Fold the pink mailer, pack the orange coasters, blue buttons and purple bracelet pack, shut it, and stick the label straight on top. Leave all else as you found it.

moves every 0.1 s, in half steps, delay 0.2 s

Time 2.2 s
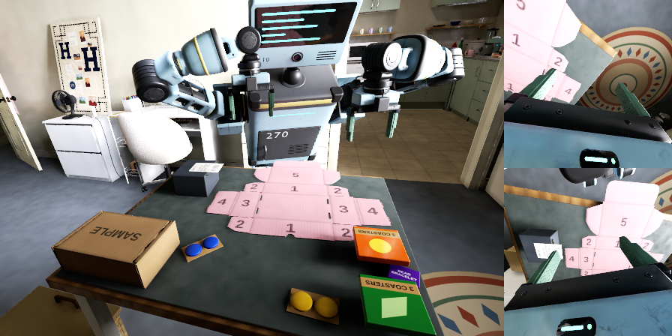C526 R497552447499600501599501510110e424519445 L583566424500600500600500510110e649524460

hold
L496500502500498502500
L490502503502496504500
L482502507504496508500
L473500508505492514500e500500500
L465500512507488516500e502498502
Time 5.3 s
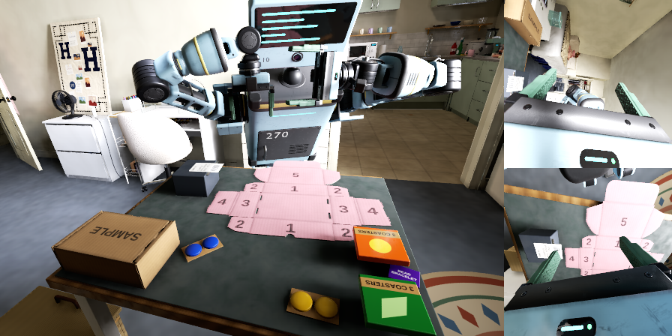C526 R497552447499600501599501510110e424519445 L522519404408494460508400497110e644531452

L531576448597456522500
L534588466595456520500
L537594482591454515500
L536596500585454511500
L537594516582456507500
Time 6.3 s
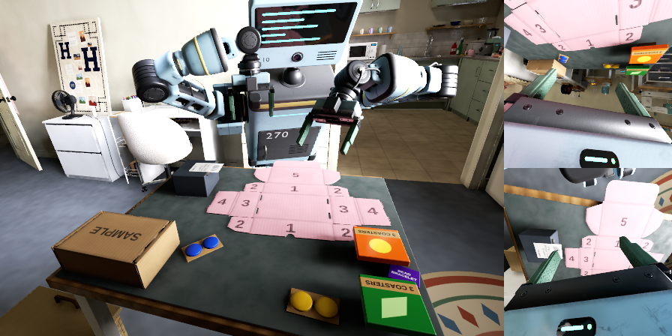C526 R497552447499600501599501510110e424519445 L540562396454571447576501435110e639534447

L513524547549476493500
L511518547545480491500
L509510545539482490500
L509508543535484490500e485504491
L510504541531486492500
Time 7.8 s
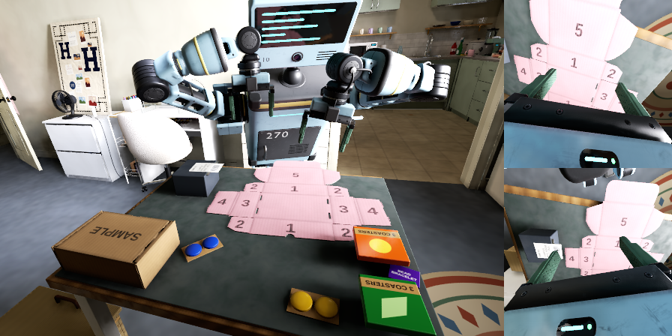C526 R497552447499600501599501510110e424519445 L547570422479598504596521480110e629533443

R468576464500518500460 L473588476500500498460
R461590456500520500460e455558509 L468606472500500498460
R461588456498520500460e457554515 L469596476500500500460
R464586458498520500460e459556516 L483558487500500500460
R462588458500520500460e461556518 L494520496498500500460
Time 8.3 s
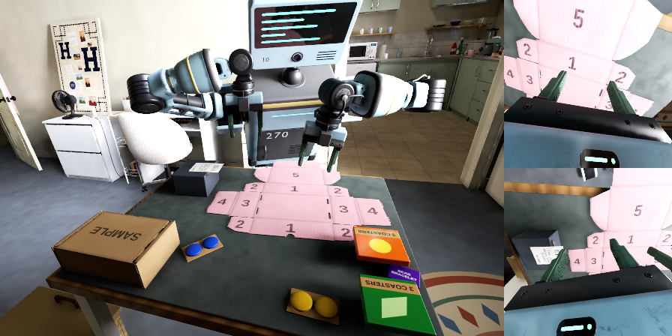C526 R490567440499600501600501498070e417528445 L541588417480598505596520480069e625541439

R462588458500520500460e467552518 L500500500498500500460
R464582460498518500466e471542520 L500500500500500500467
R477550475498512500500
R492516492 L500500500
hold
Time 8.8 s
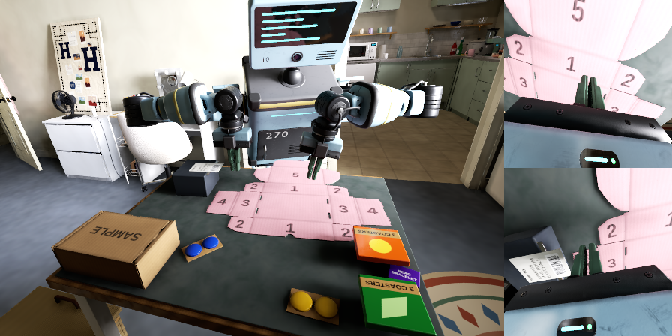C526 R481590429500600501598500481000e408542450 L540593416480598504596520480000e623544438

hold
hold
hold
R506528500 L504522500
R512558499500498500500 L506544500500500502500
R514570497500498500500 L506554500
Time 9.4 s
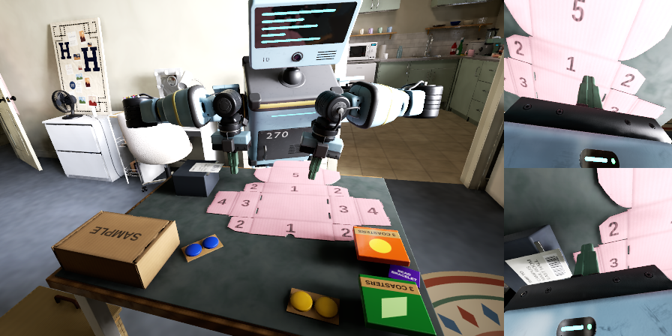C526 R480591429500600500598500480000e407543451 L540593416480598504596520480000e623544438

R512562497 L506550498
R512538499 L504530500
R514512499 L502510500
R518512497
R518510497
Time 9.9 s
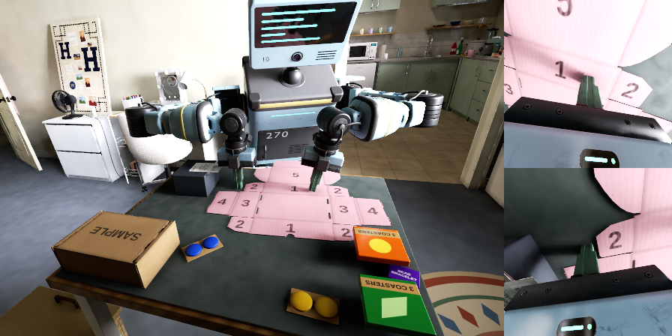C526 R483604428499600500598500480000e409549447 L541603416479598504596521480000e625551438

R520502497
R518494497
R512484497e504488496
R514476497e504484496
R516474495e506486494
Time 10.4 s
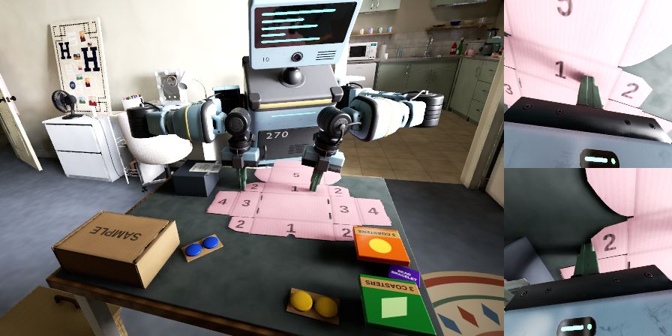C526 R486604428499600501598501481000e412549445 L542603416480598504596521480000e626551438

R520472495e508482492
R526474494
R535476492498498496500
R539482492498498492500
R543488490497500490500
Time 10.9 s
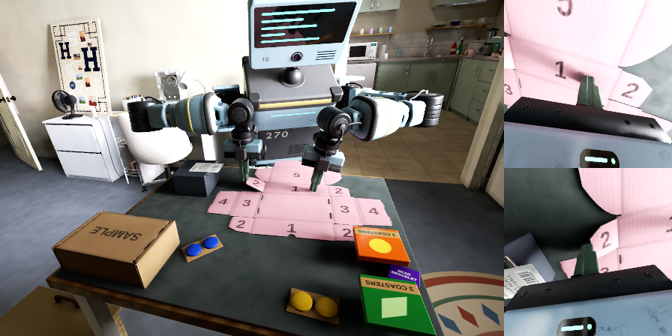C526 R488597428498600500598502480000e414544443 L542603416480598504596520480000e626551438

R549494491497500488500
R547498489499498490500
R541496490499498490500
R541502492498500492500
R541512492498500492500
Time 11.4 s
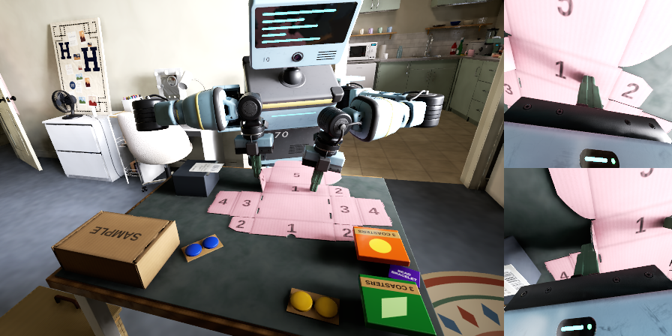C526 R500593425505600499598495481000e420543438 L542603416480598504596521480000e626551438

R539520492498500492500
R531526492498500492500
R524528493498500492500e510510493
R518526495498500494500
R512524497498500494500
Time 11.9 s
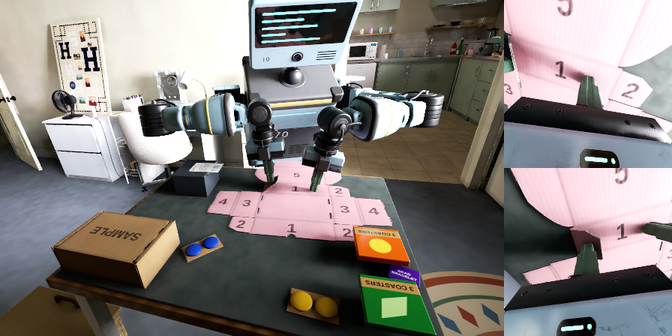C526 R509598423512599497597487481000e426545434 L542603416480598504596521480000e626551438

R506520498500500494500
R504516498500500496500
R502510498
R500500500 L498502502
R492462502 L498466502
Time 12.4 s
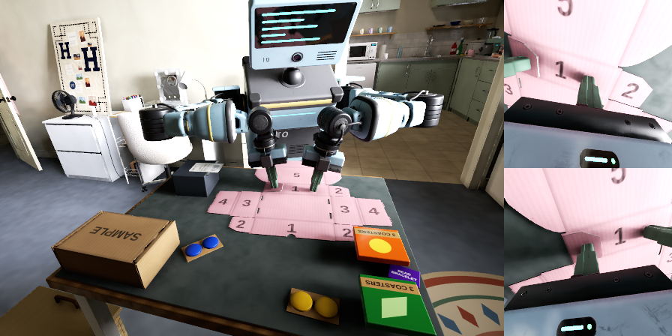C526 R512602423517599496597483481000e426548433 L542603416480598504596521480000e626551438

R484418503500500500511 L500426502e500456504
R480414505500500504500 L508406504500498500500
R480438507502500508524 L522414505500496496500
R480468505503500512500 L550440507498492492500
R478488503503500516525 L576462510499490488500
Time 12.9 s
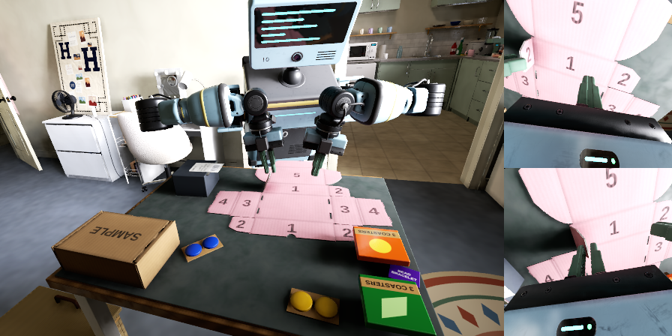C526 R509589424516599496597484481011e424542435 L542590417480598504596521481000e626544439

R478498503503500518500 L591476515499488484500e558476534
R480498505503500516500 L599482518499486482500e558476537
R488500503503500510500 L601486518499484480500e562482542
L595488518499486482500e552486539
R500500500500500502500 L558490509499492490500e531488526
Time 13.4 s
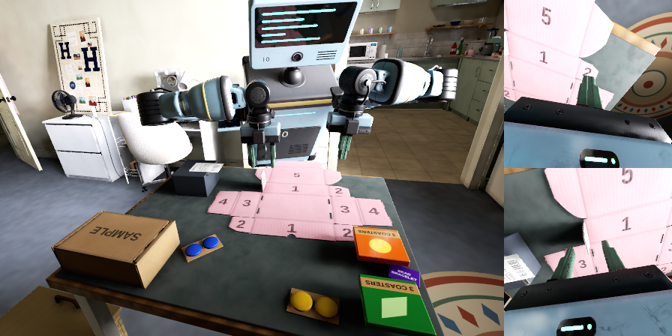C526 R503585425502600499598498481050e426538435 L563579420491600501599509490000e638536446

R500500500 L520496503e508494508
L502500500500500498500
hold
R500504500500500500491
R500522500e498506500
